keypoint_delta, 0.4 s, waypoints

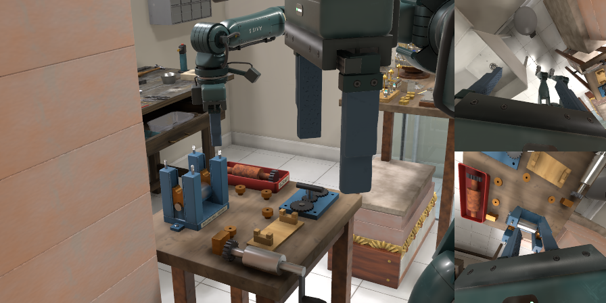R -40 365 1081, 1 100 0, 6 0 -100, 38. L 74 147 399, 0 100 0, -12 0 99, 110. Base. Camera 561, -2 35 94, 100 4 0

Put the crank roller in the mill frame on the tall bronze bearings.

R532533423456500480540501524 L500500500
